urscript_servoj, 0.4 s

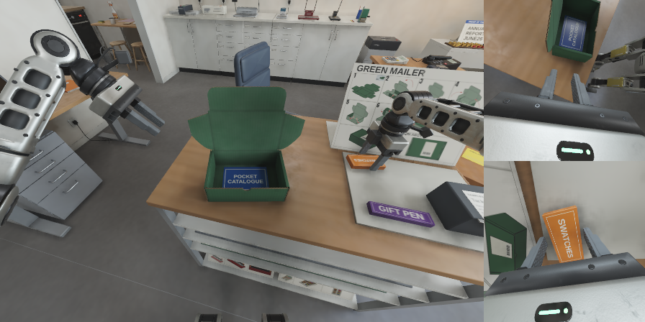R joints 77 48 -88 50 88 -79 94, 538 -444 891, -1 0 -100, -100 4 1, 71. L joints 55 42 -27 84 93 -104 -57, 491 222 1061, -1 -62 -79, -100 0 2, 29. Torso joints 453. Base. Head 0 47. Camera 120 0 1326, 68 0 -73, 0 -100 0
servoj([1.3375, 0.8462, -1.5315, 0.8744, 1.5382, -1.3738, 1.6426]) # right
rq_move(91) # right
servoj([0.9594, 0.7315, -0.4771, 1.4648, 1.6315, -1.8134, -0.9898]) # left
rq_move(188) # left
set_torso([0.453])
set_base([0.000, 0.000, 0.0000])
set_head([0.0007, 0.8185])

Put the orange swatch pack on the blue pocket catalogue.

servoj([1.3203, 0.8420, -1.5285, 0.8669, 1.5366, -1.3548, 1.6367]) # right
set_head([0.0005, 0.8173])
